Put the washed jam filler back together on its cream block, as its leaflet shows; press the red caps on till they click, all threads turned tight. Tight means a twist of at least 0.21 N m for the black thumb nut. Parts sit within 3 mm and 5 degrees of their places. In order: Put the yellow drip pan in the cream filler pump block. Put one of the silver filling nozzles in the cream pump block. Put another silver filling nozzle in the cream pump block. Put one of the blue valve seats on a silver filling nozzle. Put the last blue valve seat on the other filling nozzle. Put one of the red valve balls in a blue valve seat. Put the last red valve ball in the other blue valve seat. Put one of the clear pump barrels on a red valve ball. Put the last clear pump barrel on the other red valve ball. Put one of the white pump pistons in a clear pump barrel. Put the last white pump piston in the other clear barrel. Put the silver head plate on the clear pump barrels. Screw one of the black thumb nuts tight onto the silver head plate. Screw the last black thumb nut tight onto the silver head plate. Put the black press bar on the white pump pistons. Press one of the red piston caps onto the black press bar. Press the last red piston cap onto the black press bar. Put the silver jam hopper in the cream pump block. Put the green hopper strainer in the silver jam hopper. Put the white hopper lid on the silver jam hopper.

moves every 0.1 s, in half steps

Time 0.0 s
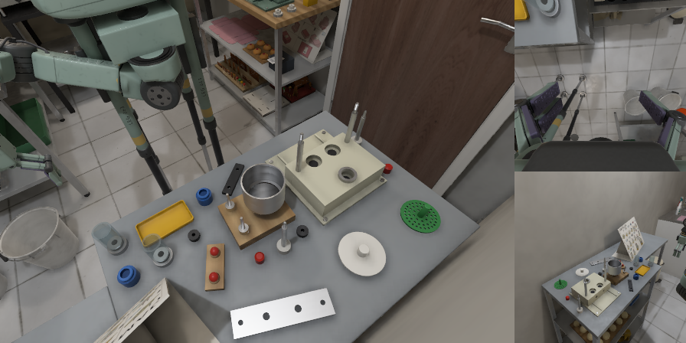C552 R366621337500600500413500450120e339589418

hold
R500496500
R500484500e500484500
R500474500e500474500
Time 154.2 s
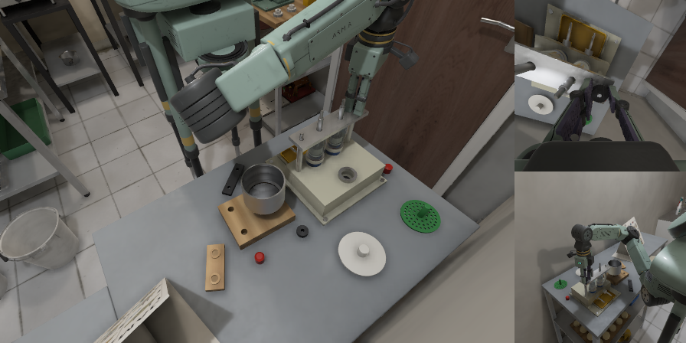C552 R552606382500600500565500576025e475571341

R500500497500620500500e495496503
R498500497498618501500e500500500
R498500497498620501500e500500500
R498500497498618501500e498498501
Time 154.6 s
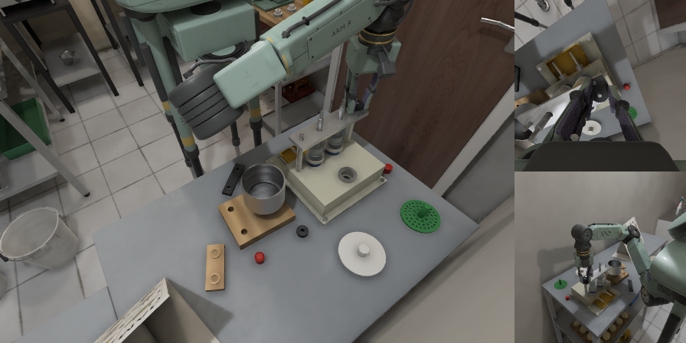C552 R552606382500600500600500510025e475571342

R498500497498616501500e500500500
R495500496500618500500e499502498
R495500496500620500500e497500500
R495500496500620503500e497500500
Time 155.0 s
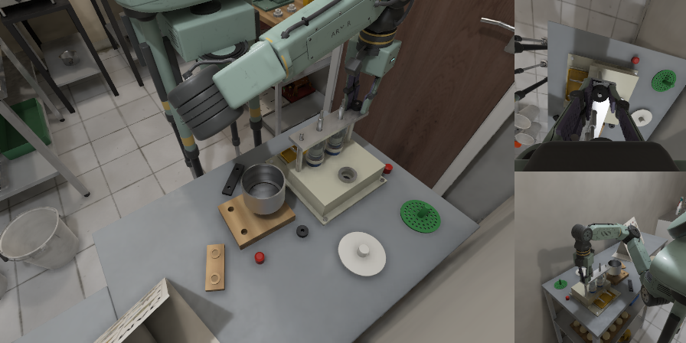C552 R552606382501600500565500424025e475571342

R494500499500620503500e501498502
R494500499500616503500e498498501
R494500499501614502500e498500501
R494500499501588502500e500504497
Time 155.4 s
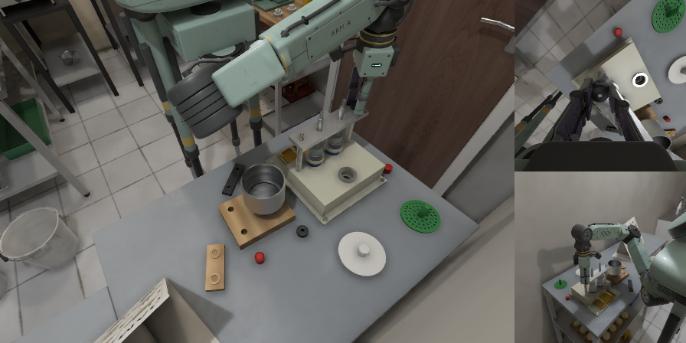C552 R552606381501600500486500401025e475570342

R494500499501560502500
R496500501501546502500e504508495
R494500502501544502500e507510495
R494500502501542502500
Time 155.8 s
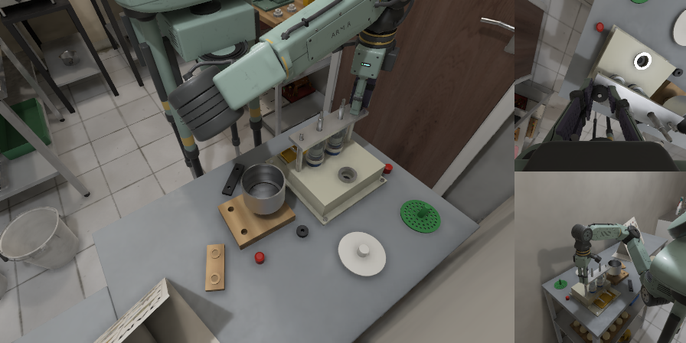C552 R552606381501600500449500414025e475571342

R494500502501542502500e497498502
R496500501501544502500e503506498
R496500501501544502500
R496500501501544502500e497494502
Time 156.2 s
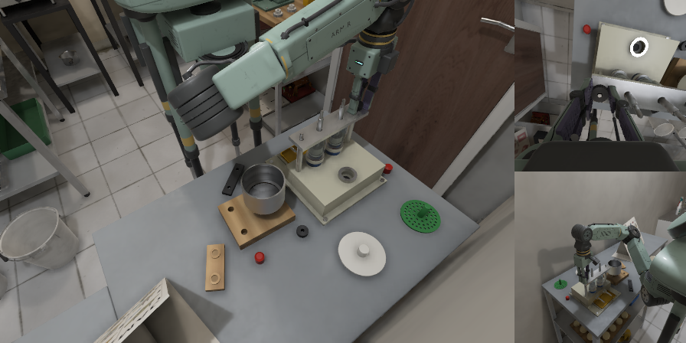C552 R552606381500600500425500434025e474571342

R496500501498542501500e505506497
R496500501500532500500
R497500500501522502500
R497500500501518502500
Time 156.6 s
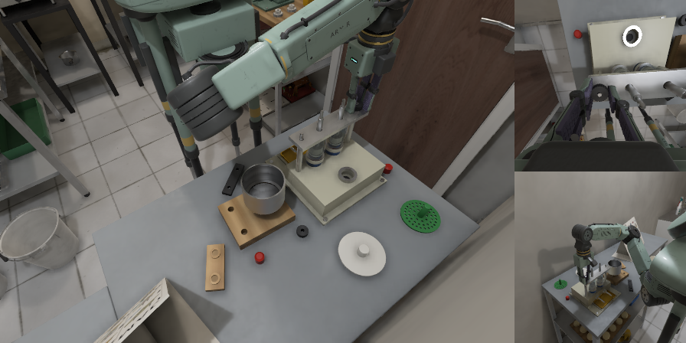C552 R552606382500600500412500453025e475571342

R500500500500494500500
R500500500499488498500
hold
hold
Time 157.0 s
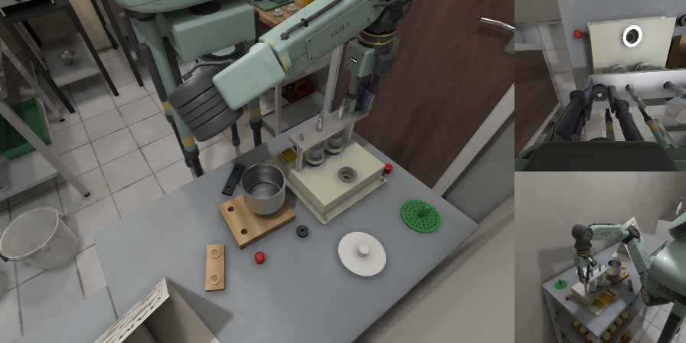C552 R552606382501600500413501451025e475571342

hold
R500500500500508500500
R500500500500516500500
R500500500500520500500
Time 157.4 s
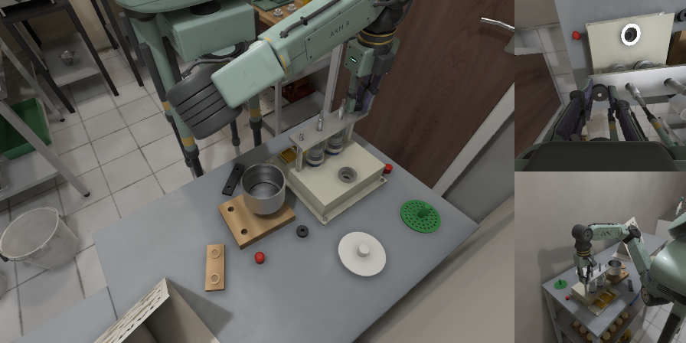C552 R552606382501600500410501457025e474571342

R500500500500516500500e502502499
R500500500500510500500
hold
hold
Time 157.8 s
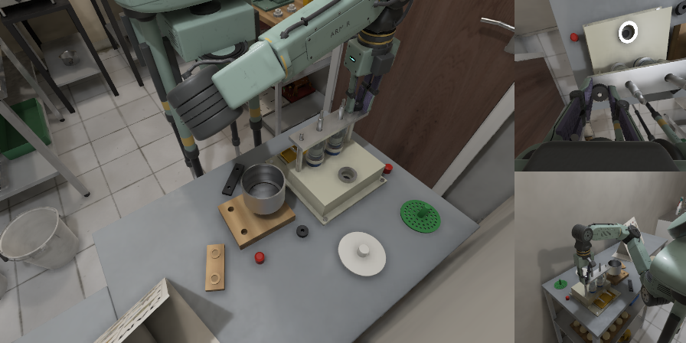C552 R552606382500600500408500462025e475571342

R500500500500508500500
R500500500500516500500
R500500500500516500500
R499500498500512500500
